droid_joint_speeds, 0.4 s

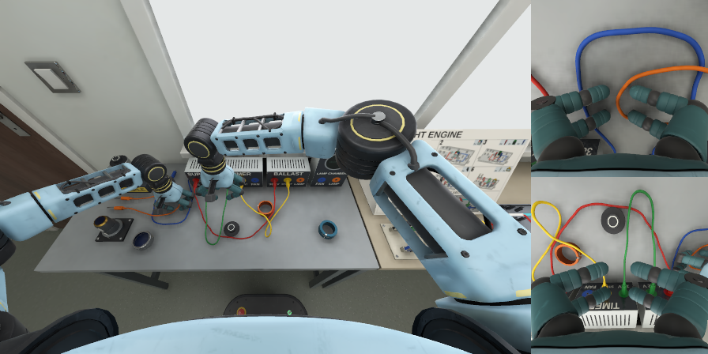R joints 97 -11 -106 70 103 -76 -12, 420 128 125, 0 1 -100, 0 100 1, 23, tips 19 -20 109, 19 20 109, -19 20 109, -19 -19 109. L joints 62 63 -86 96 75 -70 -55, 454 326 -7, 1 -1 -100, 0 100 -1, 21, tips 19 19 109, 19 -19 109, -19 -19 109, -19 19 109. Torso joints 679. Base. Head 0 52. Camera 126 0 592, 62 0 -79, 0 -100 0

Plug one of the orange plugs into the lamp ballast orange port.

[0.00, 0.00, 0.00, 0.00, 0.00, 0.00, 0.00, 0.79, 0.000, 0.000, 0.000, 0.000, 0.000, 0.000, 0.000, 0.000, 0.000, 0.000, 0.000, 0.000, 0.00, 0.00, 0.00, 0.00, 0.00, 0.00, 0.00, 0.95, 0.000, -0.010, -0.004, 0.000, 0.012, -0.005, 0.000, 0.008, -0.002, 0.000, -0.012, -0.004, 0.000, 0.000, 0.000, 0.000, 0.00, 0.00]
